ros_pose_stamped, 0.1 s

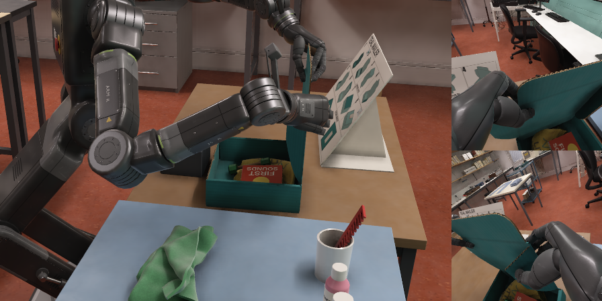R 376 -463 1008, 31 81 -50, 93 -36 0, 35, tips 14 18 124, 21 67 125, 4 70 125, -13 66 122, -28 68 109. L 461 -310 1028, -29 -53 -80, -87 49 0, 0, tips 14 -39 124, 19 -51 126, 4 -51 124, -13 -51 120, -29 -50 109. Base. Camera -210 -1507 1468, 33 84 -43, 94 -35 3
right_pose: {position: {x: 0.3763, y: -0.4634, z: 1.0075}, orientation: {x: -0.714, y: -0.488, z: -0.413, w: 0.285}}
right_gripper: {position: 0.0351}
right_thumb: {thumb_x: 0.0136, thumb_y: 0.0184, thumb_z: 0.1238}
right_index: {index_x: 0.0213, index_y: 0.0671, index_z: 0.1247}
right_middle: {middle_x: 0.0038, middle_y: 0.0700, middle_z: 0.1252}
right_ring: {ring_x: -0.0127, ring_y: 0.0661, ring_z: 0.1217}
right_little: {little_x: -0.0280, little_y: 0.0684, little_z: 0.1092}
left_pose: {position: {x: 0.4610, y: -0.3096, z: 1.0284}, orientation: {x: 0.479, y: -0.818, z: 0.162, w: 0.274}}
left_gripper: {position: 0.0000}
left_thumb: {thumb_x: 0.0143, thumb_y: -0.0387, thumb_z: 0.1244}
left_index: {index_x: 0.0186, index_y: -0.0511, index_z: 0.1257}
left_middle: {middle_x: 0.0038, middle_y: -0.0514, middle_z: 0.1237}
left_ring: {ring_x: -0.0125, ring_y: -0.0514, ring_z: 0.1203}
left_little: {little_x: -0.0286, little_y: -0.0500, little_z: 0.1090}
base: {forward: 0.0000, left: 0.0000, turn_left: 0.000}

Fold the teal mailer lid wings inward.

right_pose: {position: {x: 0.3783, y: -0.4606, z: 1.0073}, orientation: {x: -0.722, y: -0.476, z: -0.418, w: 0.276}}
right_gripper: {position: 0.0258}
right_thumb: {thumb_x: 0.0157, thumb_y: 0.0246, thumb_z: 0.1234}
right_index: {index_x: 0.0213, index_y: 0.0641, index_z: 0.1249}
right_middle: {middle_x: 0.0037, middle_y: 0.0669, middle_z: 0.1252}
right_ring: {ring_x: -0.0127, ring_y: 0.0628, ring_z: 0.1217}
right_little: {little_x: -0.0270, little_y: 0.0647, little_z: 0.1092}
left_pose: {position: {x: 0.4603, y: -0.3104, z: 1.0279}, orientation: {x: 0.480, y: -0.818, z: 0.161, w: 0.274}}
left_thumb: {thumb_x: 0.0166, thumb_y: -0.0617, thumb_z: 0.1152}
left_index: {index_x: 0.0194, index_y: -0.0352, index_z: 0.1197}
left_middle: {middle_x: 0.0043, middle_y: -0.0467, middle_z: 0.1214}
left_ring: {ring_x: -0.0117, ring_y: -0.0499, ring_z: 0.1198}
left_little: {little_x: -0.0279, little_y: -0.0496, little_z: 0.1088}
base: {forward: 0.0001, left: 0.0001, turn_left: 0.000}
